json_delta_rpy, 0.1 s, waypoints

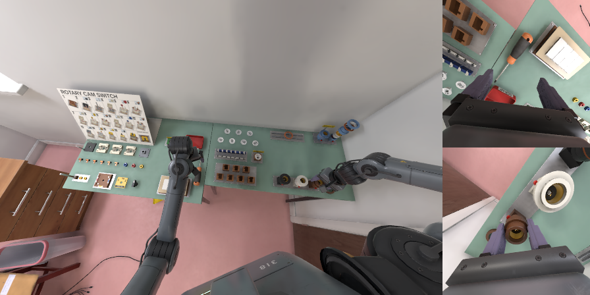R 168 -523 65, 0 1 -100, 92 40 0, 45. L 461 46 126, 0 0 -100, 0 100 0, 94. Base. Camera 215 -19 820, 37 -13 -92, -33 -94 0

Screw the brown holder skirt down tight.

{"right": {"position": {"x": -0.1, "y": 0.1, "z": 0.4}, "rotation": {"roll": 0.0, "pitch": -0.1, "yaw": -0.3}, "grip": 0.57}, "left": {"position": {"x": -0.2, "y": 0.0, "z": 0.3}}, "base": {"forward": -0.1, "left": 0.1, "turn_left": 0.0}}
